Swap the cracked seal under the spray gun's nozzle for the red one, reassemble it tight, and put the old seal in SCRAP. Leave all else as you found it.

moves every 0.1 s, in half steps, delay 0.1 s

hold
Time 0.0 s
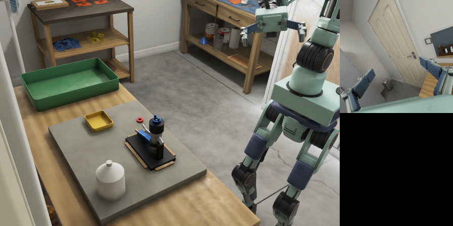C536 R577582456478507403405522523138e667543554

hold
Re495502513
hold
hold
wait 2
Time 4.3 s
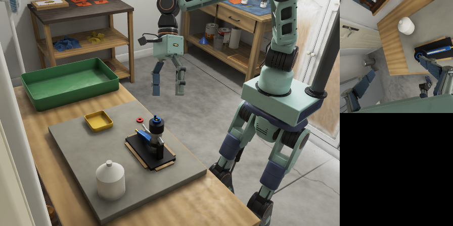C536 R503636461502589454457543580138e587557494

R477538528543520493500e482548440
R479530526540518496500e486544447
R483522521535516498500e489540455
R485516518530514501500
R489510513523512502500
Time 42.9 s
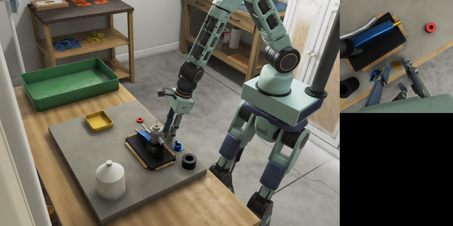C536 R509700498474596493473500596043e568557523

R500428500
R499406502500502500500
R499398502
R500396500
R501398498
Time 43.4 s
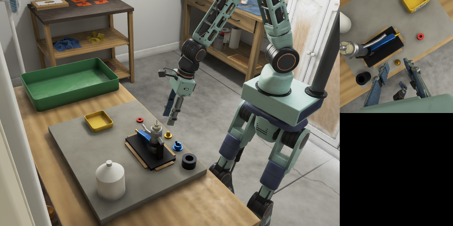C536 R509675498473596493474500597051e584547533

R497398492500502500500
R488406474
R480418452
R470448427
R462474409500502500500
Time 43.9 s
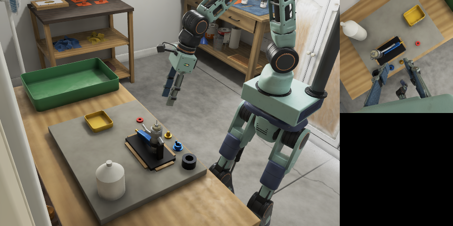C536 R505651488473596493475500597051e592544532

R458494403
R460502408
R473516436
R486526465
R494520487
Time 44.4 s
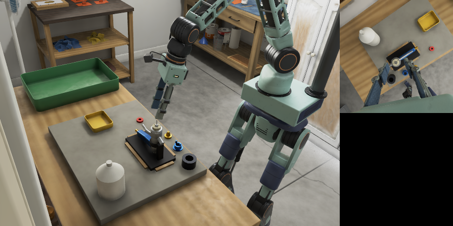C536 R497654468474596494476499597051e578551524

hold
hold
hold
R500514500
R500530500
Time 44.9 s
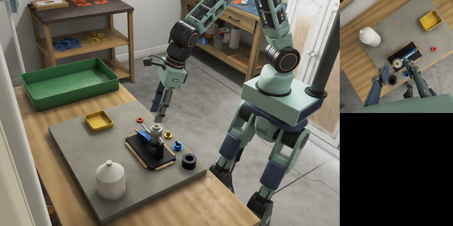C536 R497656468473596493475500597051e577551524

R500542500
R500542500
R500534500
R500522500500500500468
R500512500
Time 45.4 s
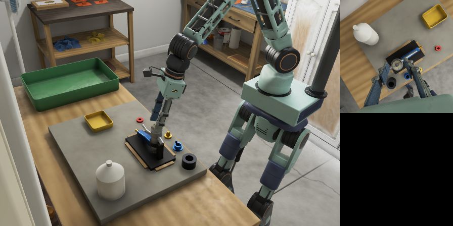C536 R497665468473596493475500597051e573553522

R500504500
hold
hold
R500500500
R500498500
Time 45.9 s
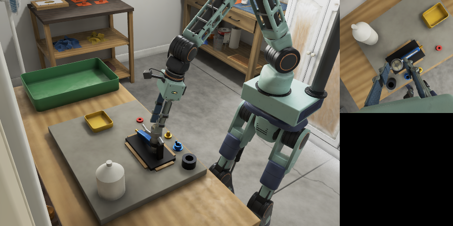C536 R497666468473596493475500597037e573553522

R500490500
R500478500
R500456500
R500442500
R500444500
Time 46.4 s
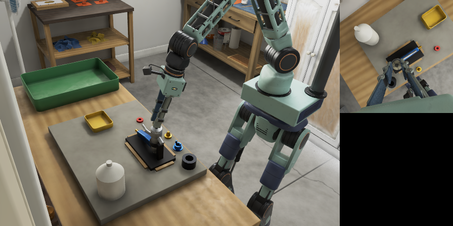C536 R497658468473596493475500597027e576552524

R502464501
R500484500501500498490
hold
hold
hold
hold
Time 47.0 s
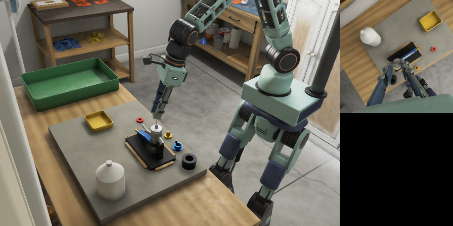C536 R497653468474596493475500597027e578551524

hold
hold
hold
hold
R487502512500504500500
R469504527500506500500
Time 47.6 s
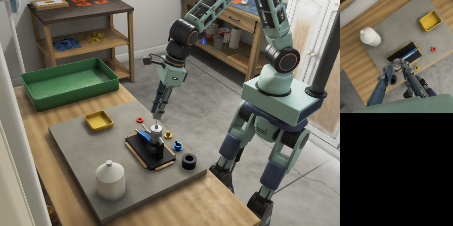C536 R496653469473596494477500597027e577551524

R447506544500510500500
R431508557500514500500
R423508563500514500500
R422508564500514500500
R422508564499516502500
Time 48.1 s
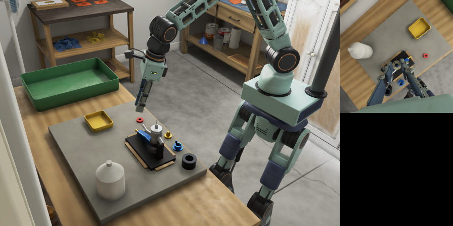C536 R477655483474596497488500599027e567557527

R422508564499516502500
R419508566501514503500
R420508564502514501500
R423512563499516502500
R423518563499518502500
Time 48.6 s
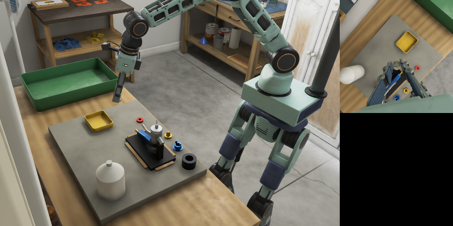C536 R455658501474596500503500600027e553568531

R428530560501518503500
R432546555501518503500
R440564546501512503500
R451578539501506503500
R466588528
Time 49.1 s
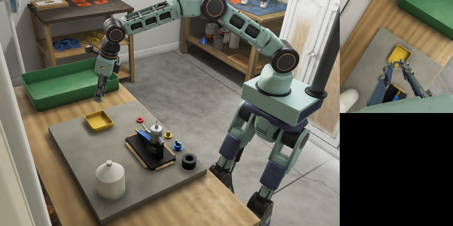C536 R437673515474596504516500599027e540587532

R479588516
R489574507
R495550502
R500524500
hold
